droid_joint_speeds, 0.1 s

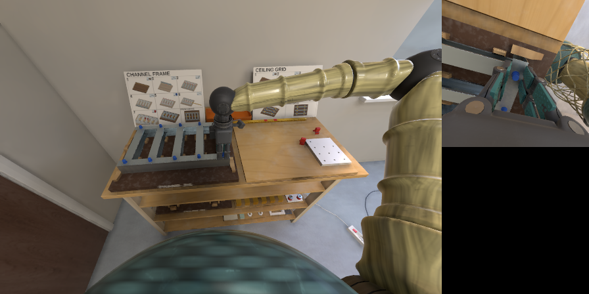R joints 113 33 76 125 105 78 -7, 543 -7 96, 0 0 -100, -100 -9 0, 26. Torso joints 553. Base. Head 0 46. Camera 131 -1 553, 70 0 -72, 0 -100 0

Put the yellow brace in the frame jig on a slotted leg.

[0.04, 0.01, 0.03, -0.01, 0.06, 0.03, -0.02, 0.76, 0.002, 0.000, 0.000, 0.00, 0.00, 0.00]
